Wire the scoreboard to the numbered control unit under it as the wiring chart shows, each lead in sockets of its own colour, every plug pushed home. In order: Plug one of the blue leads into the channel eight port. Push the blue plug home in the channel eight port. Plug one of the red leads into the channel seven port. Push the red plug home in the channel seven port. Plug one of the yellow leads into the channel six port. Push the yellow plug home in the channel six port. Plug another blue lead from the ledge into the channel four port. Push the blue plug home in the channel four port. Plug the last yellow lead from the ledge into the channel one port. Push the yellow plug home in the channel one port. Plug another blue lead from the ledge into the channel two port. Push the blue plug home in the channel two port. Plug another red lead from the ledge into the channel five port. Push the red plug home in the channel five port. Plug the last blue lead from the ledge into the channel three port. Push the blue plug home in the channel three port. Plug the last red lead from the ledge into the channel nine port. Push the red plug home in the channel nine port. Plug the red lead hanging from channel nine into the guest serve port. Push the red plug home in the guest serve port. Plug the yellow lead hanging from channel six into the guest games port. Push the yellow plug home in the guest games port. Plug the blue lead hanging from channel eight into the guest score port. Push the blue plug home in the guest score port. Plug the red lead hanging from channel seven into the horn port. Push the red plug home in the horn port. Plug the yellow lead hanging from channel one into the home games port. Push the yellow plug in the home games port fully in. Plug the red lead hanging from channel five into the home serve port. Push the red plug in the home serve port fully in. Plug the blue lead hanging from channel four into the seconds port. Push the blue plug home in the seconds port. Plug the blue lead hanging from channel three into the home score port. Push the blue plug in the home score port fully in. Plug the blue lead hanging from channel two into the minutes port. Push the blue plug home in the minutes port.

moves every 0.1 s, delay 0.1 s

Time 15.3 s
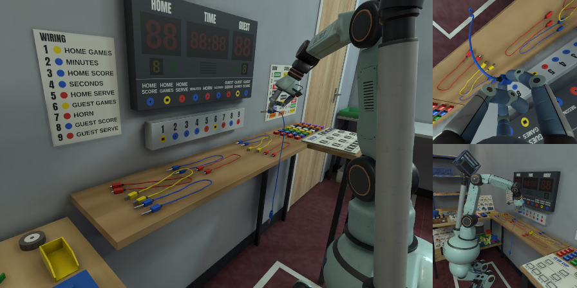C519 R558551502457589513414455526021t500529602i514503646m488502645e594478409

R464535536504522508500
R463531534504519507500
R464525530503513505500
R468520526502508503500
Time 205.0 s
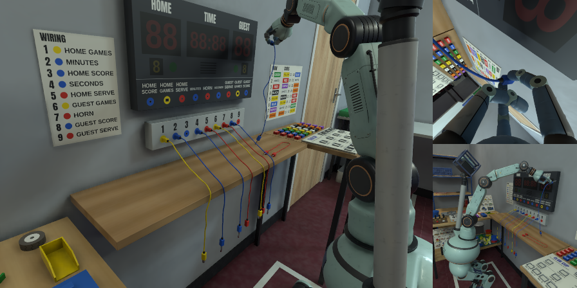C519 R565478558489548587493412547022t500528603i514506647m488502645e591484426

R517481488502517500500
R521485484500516500500
R525489478498514500500
R527493474497513500500
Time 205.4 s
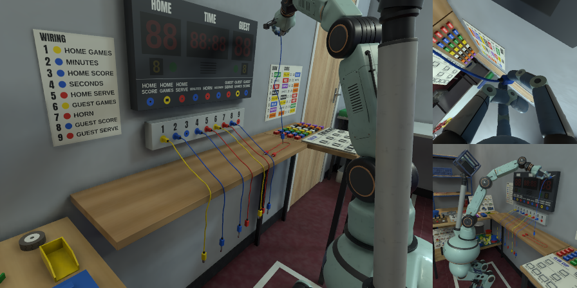C519 R572469553511545589506411545022t500528602i514506647m488502645e590484426

R527494470497513501500
R525496467496512501500
R521497463496512501500
R518497458496513501500
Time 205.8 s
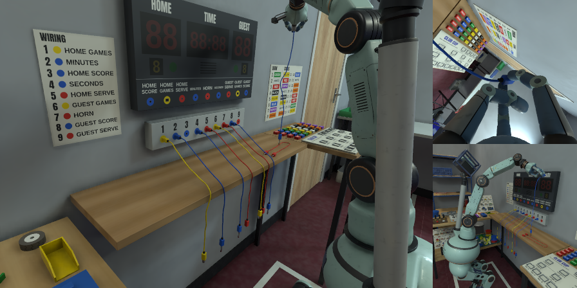C519 R584466540526549583515413547022t500528602i514506647m488502645e592481418

R513498453496513501500
R509499450496512502500
R504501447496512502500
R498502445496512502500
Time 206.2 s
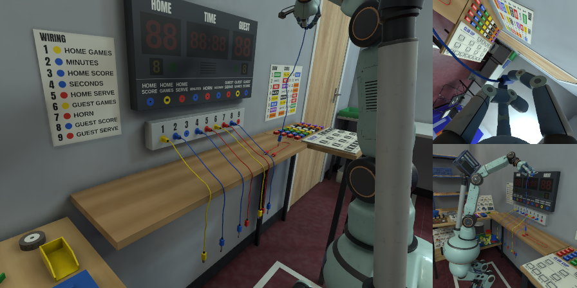C519 R590465520539553575525415547022t500528603i514506647m488502645e595478405

R489505443496510502500
R481511444496508502500
R472520446496503502500
R463528447496497502500
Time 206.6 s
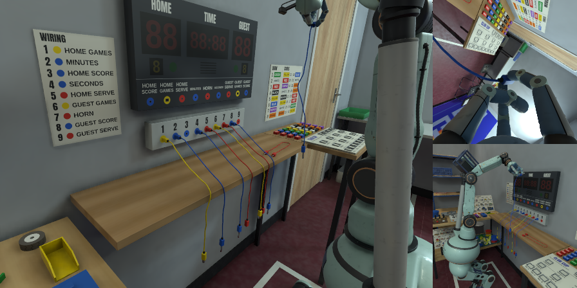C519 R586467496548557567534418546022t500528602i514506647m488502645e602476395

R457537449497490501500
R453545451498485501500
R453550454498483501500
R454552457497481500500
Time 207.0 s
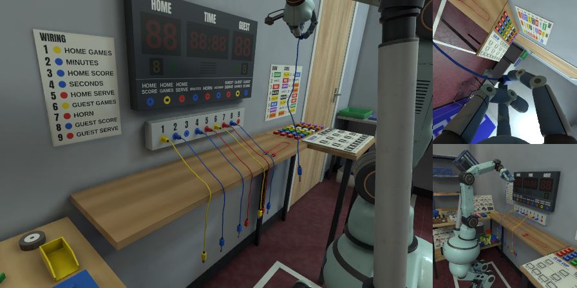C519 R568482474539558571529419551022t500528603i514506647m488502645e617476396

R456552460497480500500
R460552463497480501500
R465549467497481501500
R469544471498481500500
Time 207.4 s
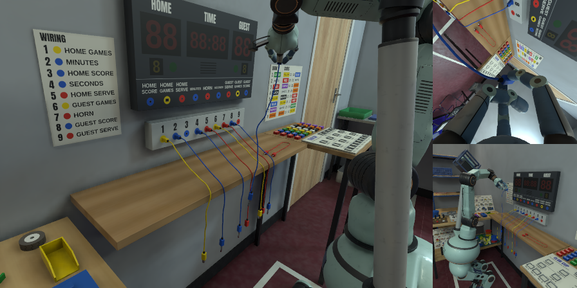C519 R549504457518559579513419557022t500528602i514506647m488502645e624478404

R472536474498480500500
R476528478498480500500
R480521483497480500500
R482516488497480499500
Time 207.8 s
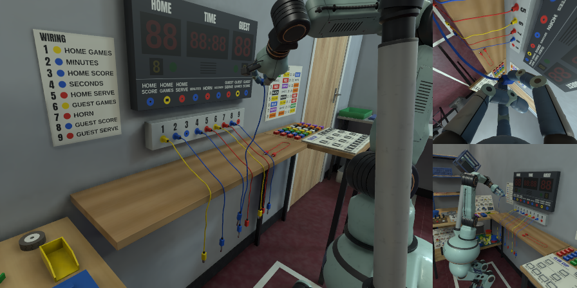C519 R536519446496559580497420559022t500528602i514506647m488502645e625479409

R482517494496480498500
R480523500494480498500
R476533507492482497500
R471541513491482496500
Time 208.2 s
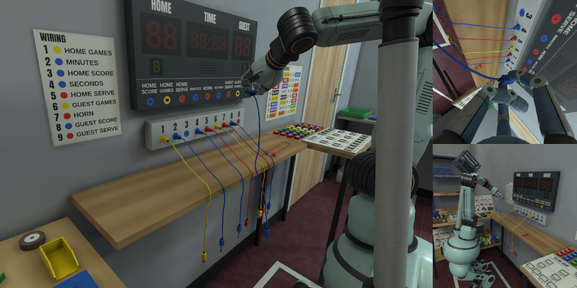C519 R528527444475564573478423560022t500528603i514506647m488502645e629479408

R466547519491484495500
R463549524491485495500
R462549527491487495500
R462547530493489495500
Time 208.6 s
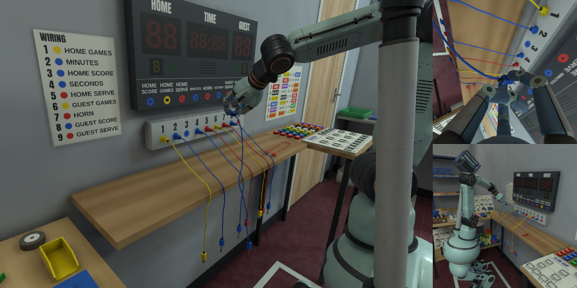C519 R514547451465574557459433562022t500528602i514506647m488502645e618476400

R462543531495491496500
R463537531496493498500
R466531530497495499500
R469525527499497499500
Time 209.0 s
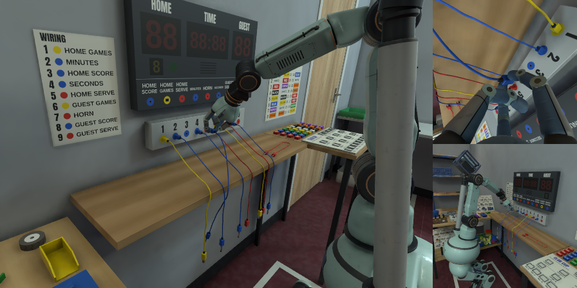C519 R498565464463581545448441562022t500528603i514506647m488502645e594478405

R475517522
R481512517
R488507511
R493503507
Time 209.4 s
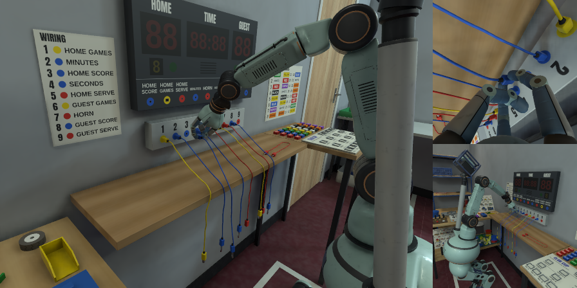C519 R487573474463582543445443561022t500528602i514506647m488502645e580482412

R496501503
hold
hold
hold
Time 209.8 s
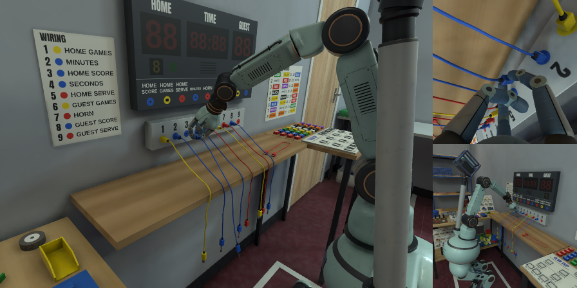C519 R485574476463582544446443561022t500528602i514506647m488502645e578483413

hold
hold
hold
hold
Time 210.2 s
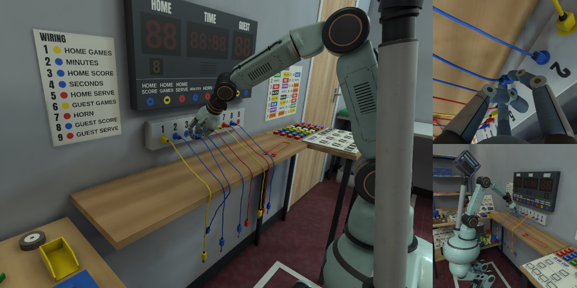C519 R485574476462582544446442561022t500528603i514506647m488502645e578483413

hold
hold
hold
hold
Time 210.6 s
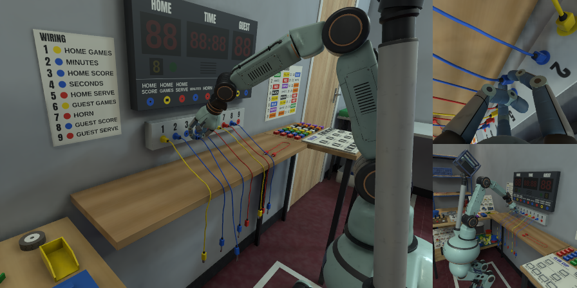C519 R485574476462582544446442561022t500528602i514506647m488502645e578483413

hold
hold
hold
R498499502500497501500
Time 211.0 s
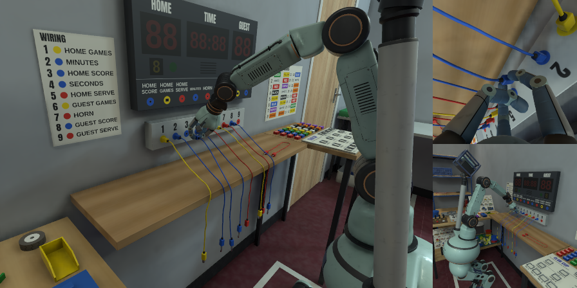C519 R485574476462582544446442561022t500528603i514506647m488502645e578483413

R496499504501495501500
R497499505501496501500
R497500504
R497500503
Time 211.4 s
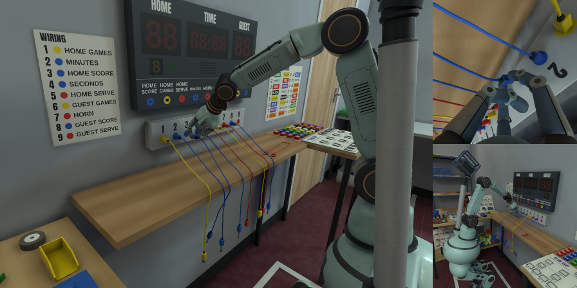C519 R484574477459581543443441558022t500528602i514506647m488502645e578484414

R497500503
R497500503
R497500502
R498500501
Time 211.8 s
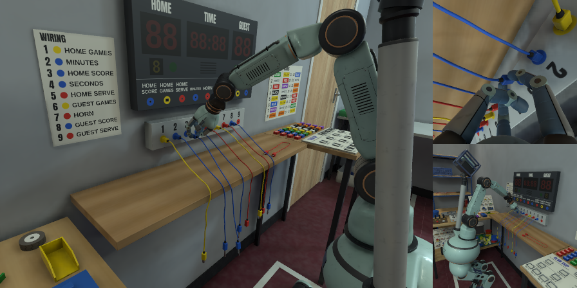C519 R482574478459581542443441558022t500528602i514506647m488502645e577484415

hold
hold
hold
hold
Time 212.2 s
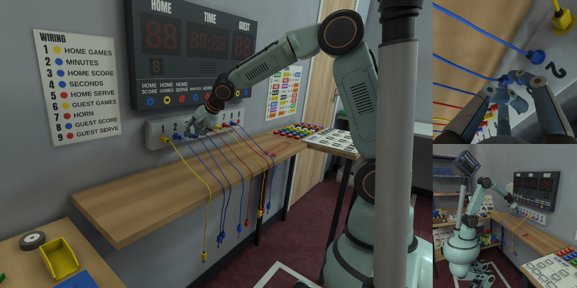C519 R482574479459581542443441558022t500528603i514506647m488502645e576484415

hold
hold
hold
hold
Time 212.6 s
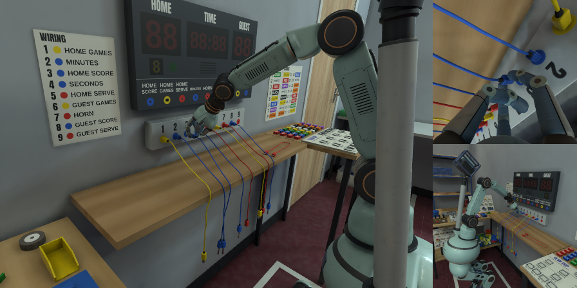C519 R482574478459581542443441558022t500528602i514506647m488502645e576484415

hold
hold
hold
hold
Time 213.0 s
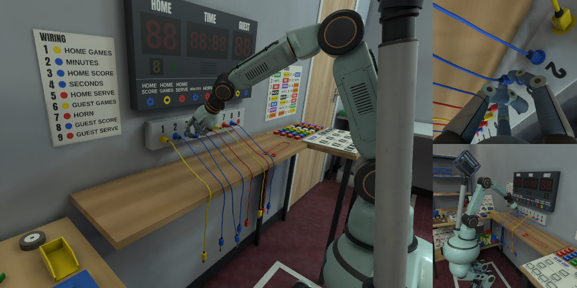C519 R482574478459581542443441558021t500528603i514506647m488502645e576484415

hold
hold
R497500503
R494499506
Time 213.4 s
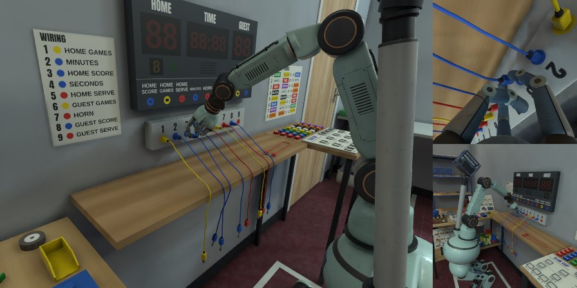C519 R482574478459581542443441558022t500528602i514506647m488502645e576484415

R491499508
R491497508
R494498505
hold
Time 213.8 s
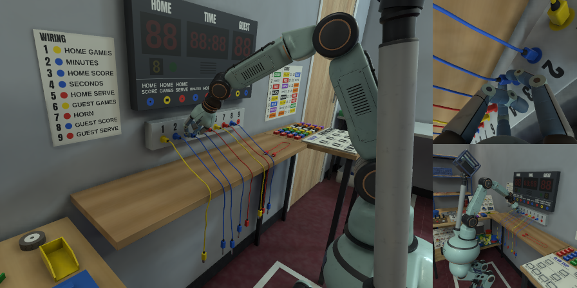C519 R479573481459581542443441558021t500528602i514502645m488501645e574486417

R499500501
hold
hold
hold
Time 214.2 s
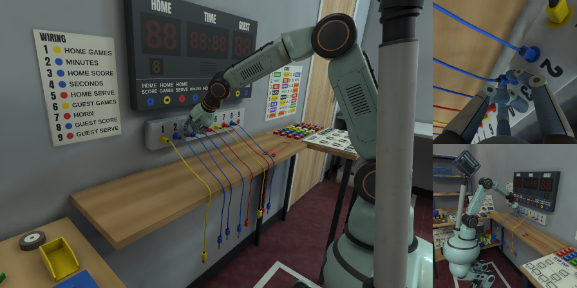C519 R478573482459581542443441558021t500528603i514502645m488501645e573486417

hold
hold
Rt500500499i505503500m494503500
Ri506504499m494504499
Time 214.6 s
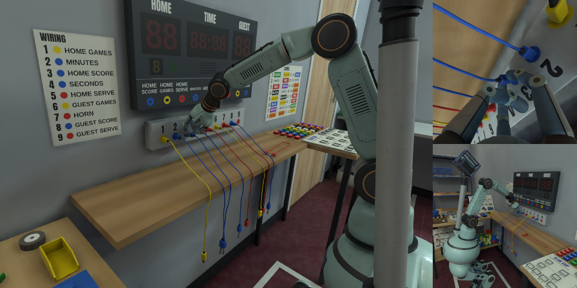C519 R478573482459581542443441558021t500528602i514502645m488501645e573486417

Ri506504499m494504499
Rt500500501i506505499m494505499
Ri507507502m492508502
Rt500499498i504506502m495507502
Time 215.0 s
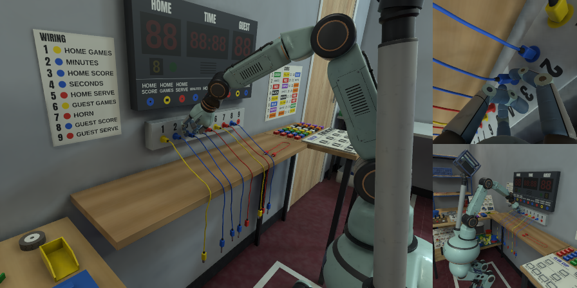C519 R478573482459581542443441558030t500528602i520506644m481505644e573486417

Rt500499497
Ri499502501m500502501
hold
Rm500501501
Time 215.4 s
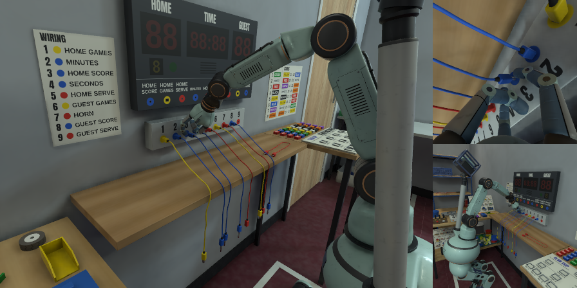C519 R478573482459581542443441558038t500527600i524512646m477512646e573486417

Rt500500501
hold
Rt500501502
Rt500501502
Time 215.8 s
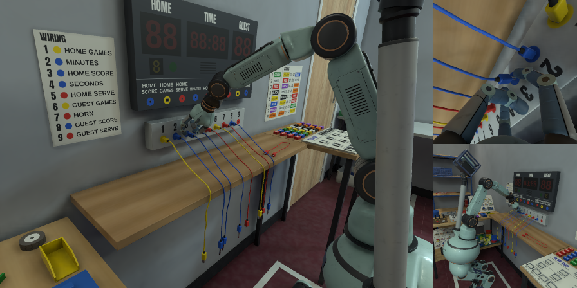C519 R478573482459581542443441558038t500527600i523513646m476513647e573486417

Rm501500500
hold
hold
hold
